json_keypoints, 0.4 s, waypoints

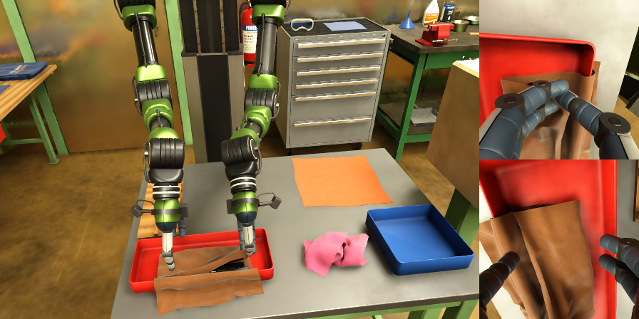R 751 -36 922, 0 -1 -100, -100 -3 0, 84, tips 0 -51 145, 12 50 146, -12 50 146. L 751 143 915, 24 4 -97, 96 10 25, 0, tips 0 5 146, 12 1 145, -12 -5 148. Base. Camera 1353 162 1560, -84 -4 -54, -3 100 -4
{"right": {"points": [750.9, -35.5, 1042.0, 802.9, -34.7, 921.9, 698.7, -37.7, 922.0], "thumb": [0.0, -51.3, 145.3], "index": [11.5, 50.2, 146.3], "middle": [-11.5, 50.0, 146.3]}, "left": {"points": [722.0, 137.8, 1031.4, 761.0, 144.2, 917.7, 741.7, 142.1, 912.7], "thumb": [0.0, 4.7, 145.8], "index": [11.5, 0.9, 145.3], "middle": [-11.5, -4.9, 147.7]}, "base": [0.0, 0.0, 0.000]}

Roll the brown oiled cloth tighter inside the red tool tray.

{"right": {"points": [758.6, -36.6, 1043.7, 800.8, -36.2, 923.8, 716.9, -38.6, 923.6], "thumb": [0.0, -42.5, 145.3], "index": [11.5, 41.2, 146.3], "middle": [-11.5, 40.9, 146.3]}, "left": {"points": [718.4, 131.9, 1045.1, 747.5, 136.9, 928.4, 727.9, 134.9, 925.1], "thumb": [0.0, -20.2, 130.6], "index": [11.5, 14.8, 137.3], "middle": [-11.5, 17.6, 135.8]}, "base": [0.0, -0.2, 0.000]}
